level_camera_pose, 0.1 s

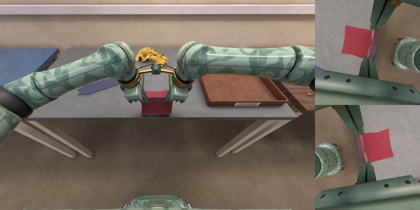R 45 369 324, -24 95 21, 0 -22 98, 2. L -52 369 323, 24 95 21, 0 22 -98, 2. Base. Head 0 52. Camera 486, 0 79 62, 100 0 0
R511592331476595521500478598002 L487592331524595521500522402002 B500500500 E500500

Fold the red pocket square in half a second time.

R511592332476595520500479598000 L487592331525595520500521402000 E501501
